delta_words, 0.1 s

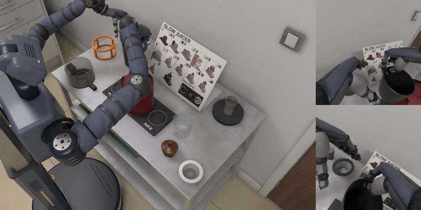R -88 974 1119, -12 99 12, 65 -1 76, 0, tips 15 41 123, 24 51 126, 6 52 125, -10 43 56, -22 42 51. L -153 955 1176, 38 76 -52, -81 0 -59, 96, tips 15 12 123, 21 -106 124, 4 -106 125, -13 -107 122, -28 -104 102. Base. Camera 1245, 1 80 60, 100 -1 0

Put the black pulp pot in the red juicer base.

R left 34 down 40 near 12 ccw 3t509546467i492473484m497477484r500500500l501499501 L right 0 B500500500
